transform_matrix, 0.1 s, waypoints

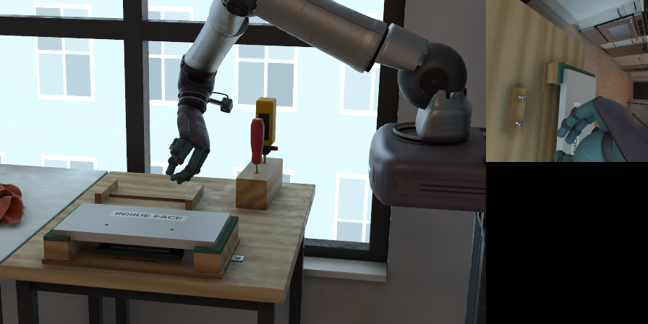R 552 -137 119, 52 22 -83, -66 72 -22, 15, tips 15 32 124, 24 62 125, 6 62 125, -10 40 66, -22 39 59. Base. Camera 156 1413 596, 16 -95 -27, -99 -17 2
matrix: -0.545 -0.658 0.519 0.552 -0.661 0.719 0.217 -0.137 -0.516 -0.225 -0.827 0.119; gripper: 0.015; thumb: 0.015 0.032 0.124; index: 0.024 0.062 0.125; middle: 0.006 0.062 0.125; ring: -0.010 0.040 0.066; little: -0.022 0.039 0.059
base: 0.000 0.000 0.000

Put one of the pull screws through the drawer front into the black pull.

matrix: -0.810 -0.461 0.362 0.547 -0.462 0.882 0.092 -0.144 -0.361 -0.092 -0.928 0.107; thumb: 0.015 0.031 0.124; ring: -0.010 0.040 0.065; little: -0.021 0.039 0.060
